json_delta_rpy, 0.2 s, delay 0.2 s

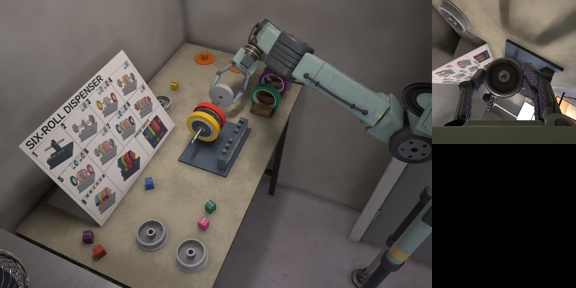R 784 67 98, 2 86 -51, -82 -28 -50, 74. Base. Camera 180 765 864, 45 -49 -74, -74 -67 -1

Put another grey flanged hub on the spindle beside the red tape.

{"arm": {"position": {"x": -0.9, "y": 0.8, "z": -0.4}, "grip": 0.54}}
